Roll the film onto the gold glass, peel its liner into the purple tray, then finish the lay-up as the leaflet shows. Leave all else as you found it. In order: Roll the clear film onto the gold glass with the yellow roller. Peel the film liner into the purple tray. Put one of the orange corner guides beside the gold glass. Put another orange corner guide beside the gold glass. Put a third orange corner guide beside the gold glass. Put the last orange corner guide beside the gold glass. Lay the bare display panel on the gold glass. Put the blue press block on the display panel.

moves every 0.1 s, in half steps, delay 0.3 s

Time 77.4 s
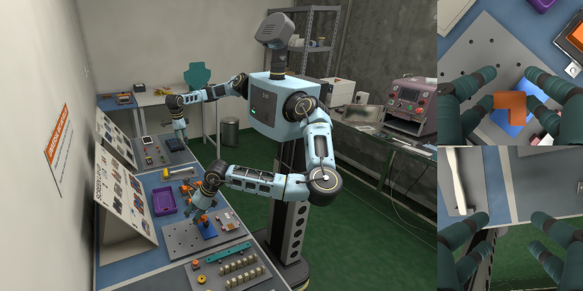C527 R451640545509600502474500596042t519471631i519529631m481529631r481471631e488594608 L479655425465591523555500584027t519522631i519478631m481476631r481524631e572604394

L517498565501596498500r500487496
L519498565503596499500m500513496
L519498565503596499500
L519498565502596501500m500514496r500486496
L519500565500596500500e429498532
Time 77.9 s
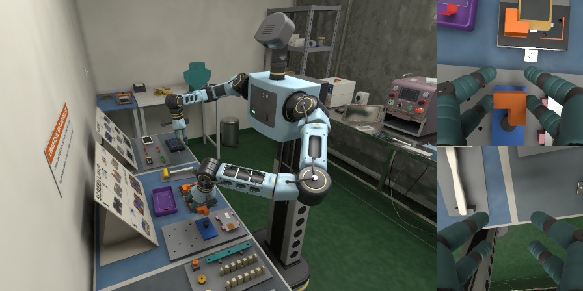C527 R451640545509600502474500596042t519471631i519529631m481529631r481471631e488594608 L483654437487591539594500533027t519522631i519478631m481476631r481524631e563605397

L519502565500596500500
L519504565500596500500m500515496r500485496
L519510565500596500500
L519514565500594500500m500516496
L517518565500590500500r500484495
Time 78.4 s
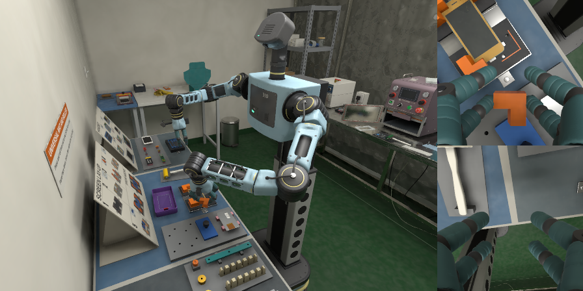C527 R451640545509600502474500596042t519471631i519529631m481529631r481471631e488594608 L486655449511591541597500475027t519522631i519478631m481476631r481524631e553606401

L517522560500584500500m500516495
L515526550500570500500m500517495r500483495
L514528539500556500500
L511524525500536500500
L508518512r500482495
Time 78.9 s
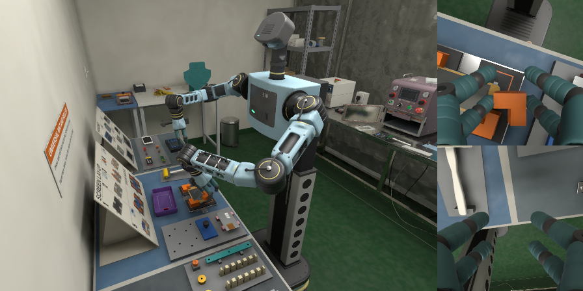C527 R451640545509600502474500596042t519471631i519529631m481529631r481471631e488594608 L490658462533591526563499422027t519522631i519478631m481476632r481524631e539606411

L505512504m500518494
hold
Lm500519494r500481494
hold
hold
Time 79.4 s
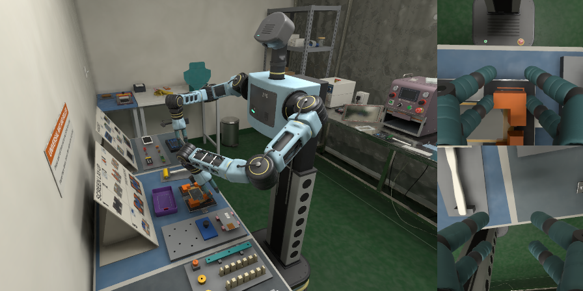C527 R451640545509600502474500596042t519471631i519529631m481529631r481471631e488594608 L492662467539590517541499409027t519522631i519478631m481476632r481524631e535607417

L503502499501500503500
L503508499m500520493r500480493
L503516497500502504500
L503520497
L503520499m500521493r500479493
L503516499
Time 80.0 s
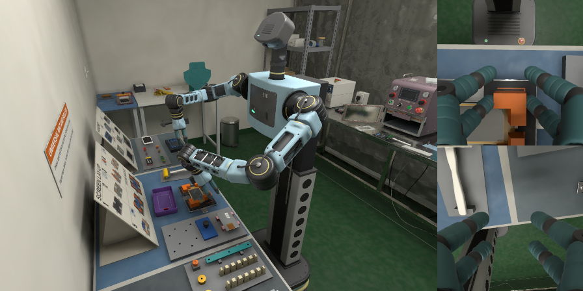C527 R451640545509600502474500596042t519471631i519529631m481529631r481471631e488594608 L492664467538591517540500409027t519522631i519478631m481476631r481524631e535608417

hold
Lm500522492r500478492
hold
L503500499
hold
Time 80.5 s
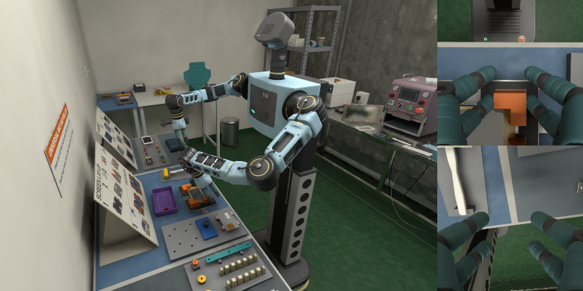C527 R451640545509600502474500596042t519471631i519529631m481529631r481471631e488594608 L492667467538591517540500408027t519522631i519478631m481476631r481524631e536608417

Lm500523492r500477492
hold
Lr500477491
Lm500523491r500476491
Lm500524491
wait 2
Lt500512500i500487500m500512494r500488494
Lt500516500i500483500m500505496r500494496
Lm500503497r500497497
Lm500500498r500499498
Lt500503500m500498499r500502499
Lm500496500r500504500
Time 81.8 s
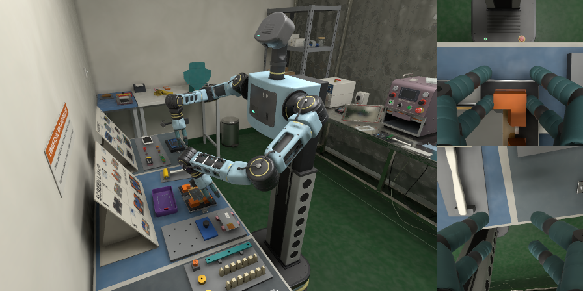C527 R451640545509600502474500596042t519471631i519529631m481529631r481471631e488594608 L492667467538591517540500408050t519534631i519467631m481475630r481524630e536609417

Lm500494501r500506501
Lm500491502r500509502
Lm500490502r500510502
Lr500508501
hold
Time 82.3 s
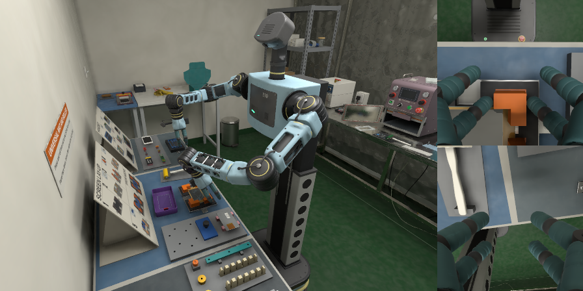C527 R451640545509600502474500596042t519471631i519529631m481529631r481471631e488594608 L492667467538591517540500408060t519538631i519462631m481472629r481528629e536609417

hold
L503496497
L503492497m500499500
L503484497
L504474495500504500500
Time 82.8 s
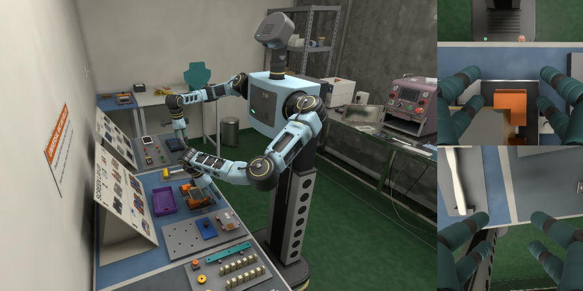C527 R451640545509600502474500596042t519471631i519529631m481529631r481471631e488594608 L492667467538591517540500408060t519539631i519462631m481462631r481538631e536609417

L507464488500512500500
L512456477501528498500e489472484
L520454461502546496500r500501500e483452475
L526456446501566494500e476430470
L532464433499580493500e479414464
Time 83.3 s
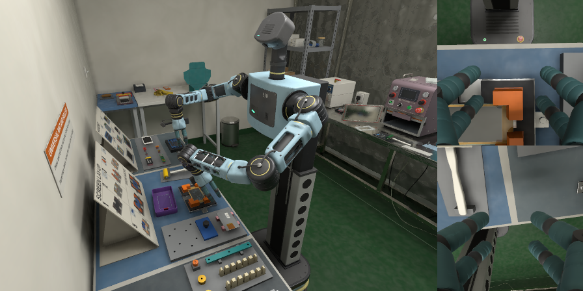C527 R451640545509600502474500596042t519471631i519529631m481529631r481471631e488594608 L492663466538591515537500407060t519539631i519462631m481462631r481538631e536607416

L536474424500590491500e481416470
L540484419498596490500e489420471
L541492417498598490500e500436471
L541496417495598491500e508452473
L541500417495598491500e518464469
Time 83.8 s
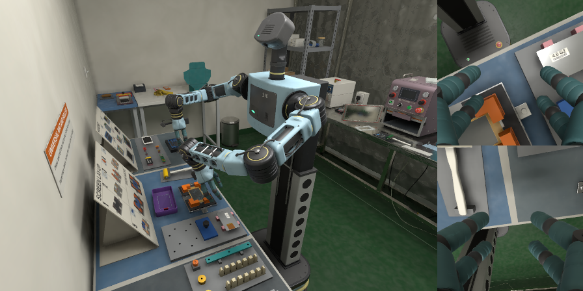C527 R451640545509600502474500596042t519471631i519529631m481529631r481471631e488594608 L497656454544590495490500401061t519539631i519462631m481462631r481539631e533595410

L542506420492596492500
L541510422492594492500
L537516431493582495500
L531520444495568496500
L523522462497548497500
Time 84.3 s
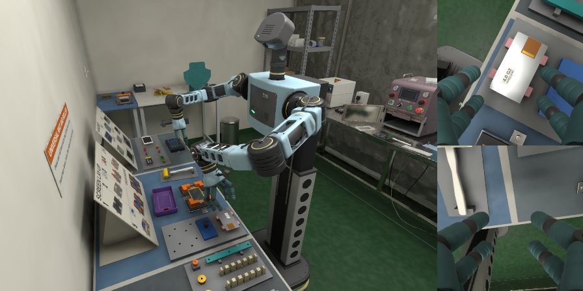C527 R451640545509600502474501596042t519471631i519529631m481529631r481471631e488594608 L505656437535587465430499428061t519539631i519462631m481462631r481539631e535585404

L515520476496528498500
L507516488498514499500
hold
hold
hold
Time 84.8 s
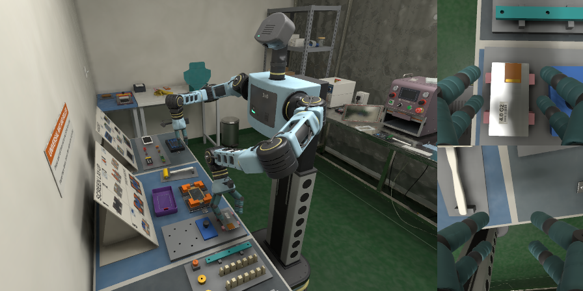C527 R451640545509600502474500596042t519471631i519529631m481529631r481471631e488594608 L509659428521585452408500460061t519539631i519462631m481462631r481539631e541583398

hold
L502502501
L502506501
L502514501
L504520502
L504524502
L504526502t500495500i500505500m500505500r500495500
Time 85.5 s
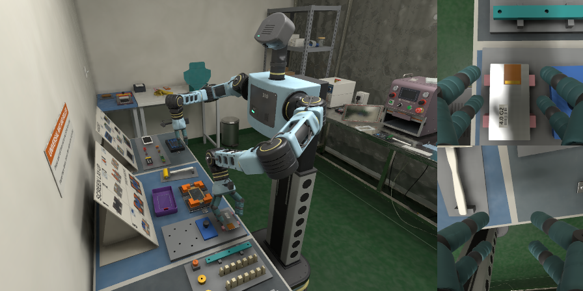C527 R451640545509600502474500596042t519471631i519529631m481529631r481471631e488594608 L509661427520585451408500461061t519539631i519462631m481462631r481539631e541583398

L502522501
L502516501t500495500i500505500m500505500r500495500
Lt500496500i500505500m500505500r500495500
Lt500498500i500503500m500503500r500497500
L503502499
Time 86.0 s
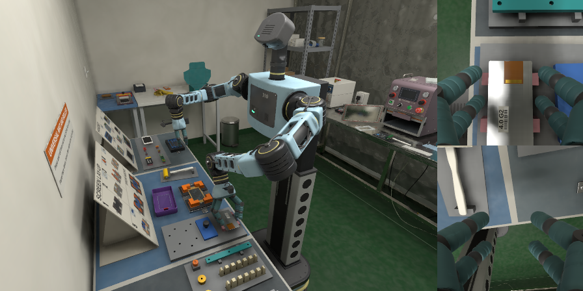C527 R451640545509600502474500596042t519471631i519529631m481529631r481471631e488594608 L509665428520585451408500461055t519535631i519464631m481464631r481536631e540586399

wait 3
L503496499498500499500
L502490501
L499484502500496500500
L498476504500490500500
L493474510500478500500
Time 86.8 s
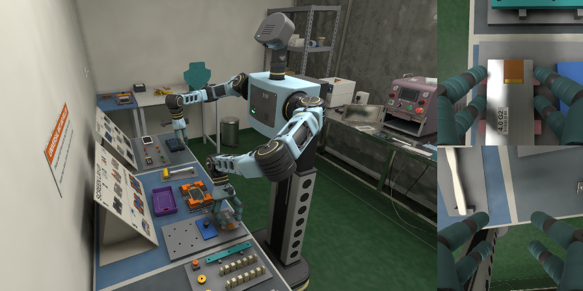C527 R451640545509600502474500596042t519471631i519529631m481529631r481471631e488594608 L509666428520585451408500461048t519532631i519468631m481466631r481534631e540586400

L487474519500462500500
L476478529500444500500
L470484537500430500500e469510530
L466488542500420500500
L465490544500416500500
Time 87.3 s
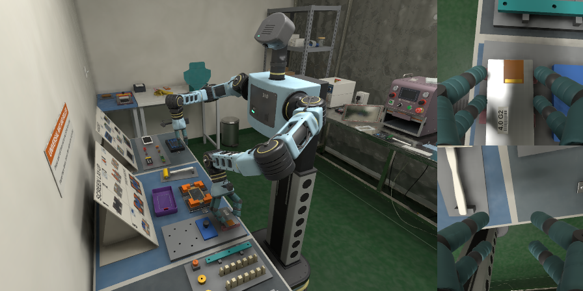C527 R451640545509600502474500596042t519471631i519529631m481529631r481471631e488594608 L508662429525585453412500453048t519532631i519468631m481466631r481534631e539586400

L465492544500414500500
L467494545502412501500
L465496544501412503500
L465498544501412503500
L466498542499412502500e491514516
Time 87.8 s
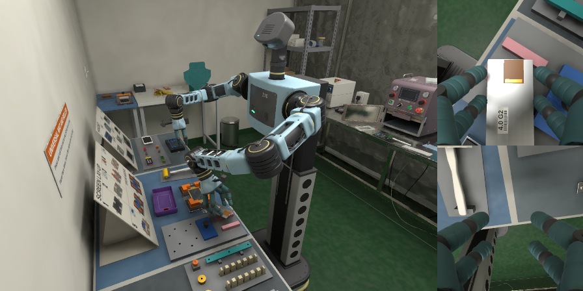C527 R451640545509600502474500596042t519471631i519529631m481529631r481471631e488594608 L502660437546584472448500415048t519532631i519468631m481466631r481534631e533589407

L468500543500412500500e495512511
L468498543500412500500
L470498544502412501500
L470498544502412501500
L469500541502412501500
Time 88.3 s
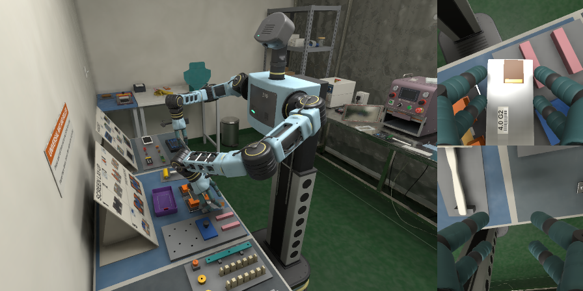C527 R451640545509600502474500596042t519471631i519529631m481529631r481471631e488594608 L495660447553585503506499400048t519532631i519468631m481466631r481534631e531592410

L469500541500412500500
L470500544499412502500e527510479
L472498544499410502500e531508474
L472498544501410503500
L472498544502410501500
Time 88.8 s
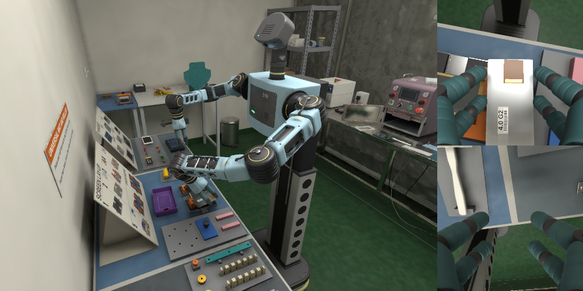C527 R451640545509600502474500596042t519471631i519529631m481529631r481471631e488594608 L488660456542585532561499421048t519532631i519468631m481466631r481534631e534595409

L471500546502412501500
L473500547502412501500
L473500547501412503500
L474502545501416503500e521504487
L474506543501420503500
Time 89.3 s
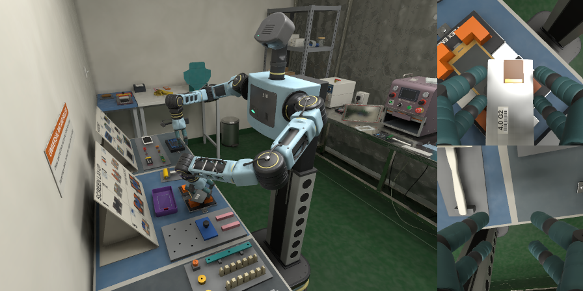C527 R451640545509600502474500596042t519471631i519529631m481529631r481471631e488594608 L480660467513585551597499476048t519532631i519468631m481466631r481534631e541598404

L481510538501434503500
L486514531503450503500
L494516519501468503500
L498516510501482503500
hold
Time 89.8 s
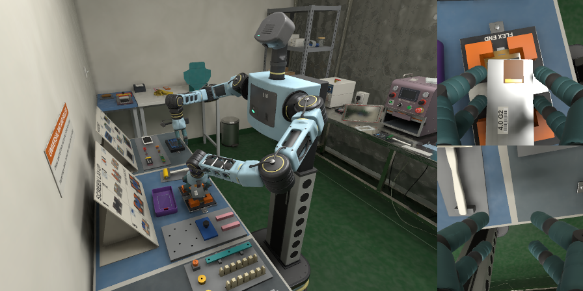C527 R451640545509600502474500596042t519471631i519529631m481529631r481471631e488594608 L474661474487585550596499526048t519532631i519468631m481466631r481534631e543599403

hold
hold
hold
L502504501498500499500
L502510501497500497500
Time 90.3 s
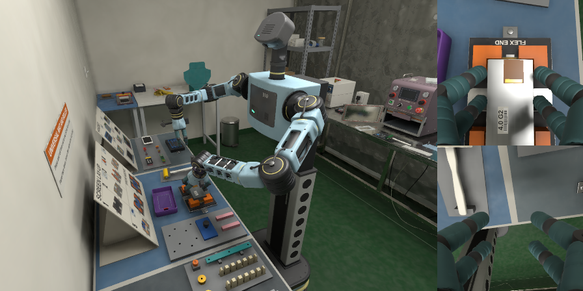C527 R451640545509600502474500596042t519471631i519529631m481529631r481471631e488594608 L473664477478585548592500540048t519532631i519468631m481466631r481534631e544601404

L502518501
L503522499
L503522499498500499500
L503518499
hold
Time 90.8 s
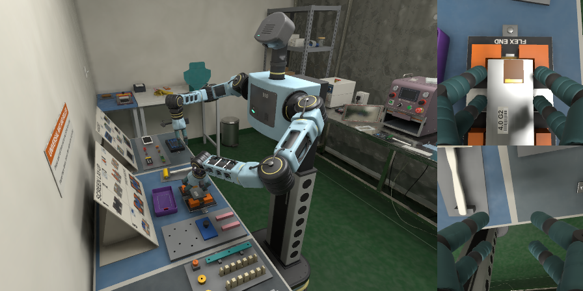C527 R451640545509600502474500596042t519471631i519529631m481529631r481471631e488594608 L473665477480586547592500540048t519532631i519468631m481466631r481534631e543601405

hold
hold
hold
Lt500504500i500496500m500499500r500501500
L503500499t500510500i500490500m500492500r500508500
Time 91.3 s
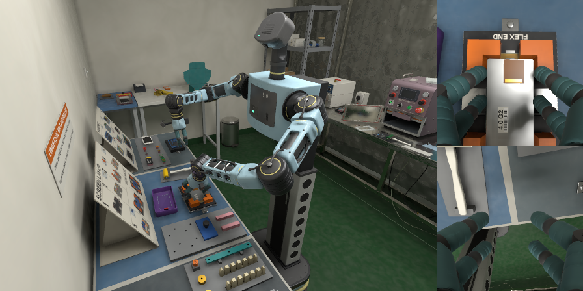C527 R451640545509600502474500596042t519471631i519529631m481529631r481471631e488594608 L473668477480586547592500540047t519532631i519468631m481466631r481534631e543602405

Lt500514500i500485500m500488500r500512500
Li500486500m500489500r500511500
Li500488500
Li500494500
Li500499500
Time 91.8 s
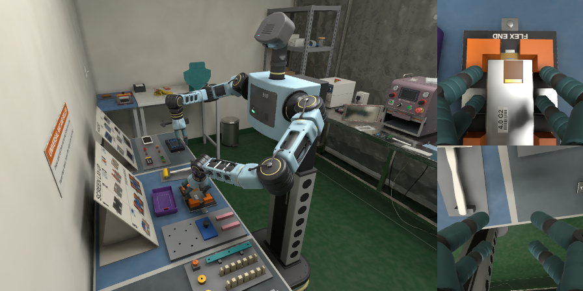C527 R451640545509600502474500596042t519471631i519529631m481529631r481471631e488594608 L473668477480586547592500540068t519543631i519459631m481458632r481542631e543602405

hold
L503494499
L503488499
L503478499500498500500
L502468495500496500500
L506456481500486500500
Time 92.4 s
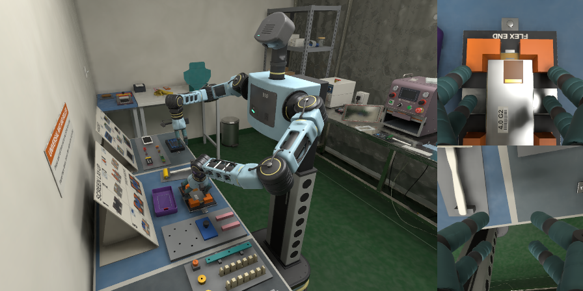C527 R451640545509600502474500596042t519471631i519529631m481529631r481471631e488594608 L473668477480586547592500540078t519547631i519452631m481454631r481546631e543602405

L510450463498472499500t500494500i500505500m500505500r500494500
L518448440498452499500t500488500i500511500m500511500r500488500e542468455
L523452418497436497500t500488500i500511500
L527462400497422497500t500488500i500511500m500511500r500488500
L528472388495412496500t500489500i500511500m500512500r500488500
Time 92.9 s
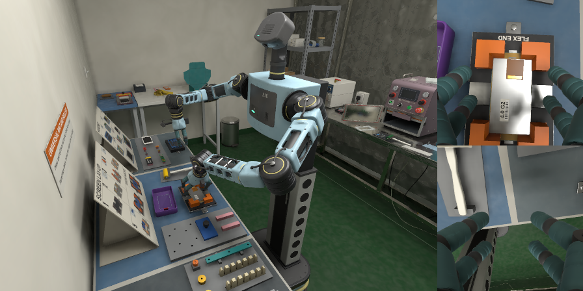C527 R451640545509600502474501596042t519471631i519529631m481529631r481471631e488594608 L473662475477586545589500546076t519546631i519453631m481454631r481546631e545600402

L527484383496406494500t500495500i500511500r500495500
L528492381496404494500t500496500i500505500m500505500r500495500
L527496379498404495500t500499500r500499500
L526498381498404495500t500495499i500505498m500506498r500493498e549488482
L525500384498408495500t500499500i500501500m500502500r500499500
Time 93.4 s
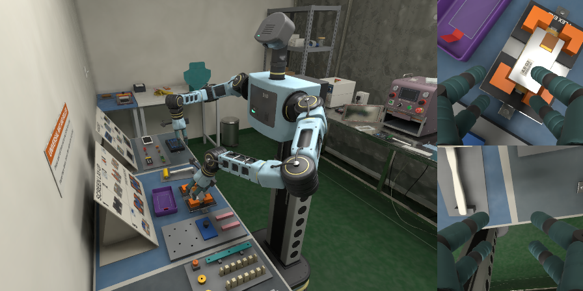C527 R451640545509600502474500597042t519471631i519529631m481529631r481471631e488594608 L478655453459588524549499587041t519528631i519470631m481471632r481529631e561594392

L524504390498412495500t500496500i500506499m500507499r500494499
L521510409498426495500t500501500i500501500m500499500r500500501
L517514427500442496500t500501500
L511516455499462497500
L508514473499478497500r500501500
